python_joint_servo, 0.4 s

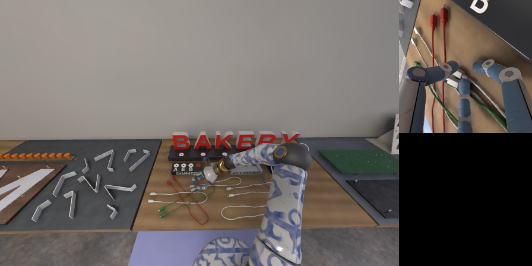R joints 33 52 39 106 30 40 58, 503 161 21, -3 75 -66, 3 -66 -75, 26, tips 0 -21 147, 18 11 147, -19 9 146. Torso joints 521. Base. Camera 28 149 714, 82 -2 -58, -2 -100 0
arm.servo_j([0.580, 0.907, 0.677, 1.858, 0.526, 0.699, 1.005])
arm.gripper.move(0.026)
arm.move_thumb(0.000, -0.021, 0.147)
arm.move_index(0.018, 0.011, 0.147)
arm.move_middle(-0.019, 0.009, 0.146)
torso.move(0.521)
base.move(0.000, 0.000, 0.000)

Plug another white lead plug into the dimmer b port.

arm.servo_j([0.576, 0.911, 0.676, 1.854, 0.526, 0.694, 1.005])
arm.gripper.move(0.025)
arm.move_thumb(0.000, -0.022, 0.146)
arm.move_middle(-0.017, 0.011, 0.146)
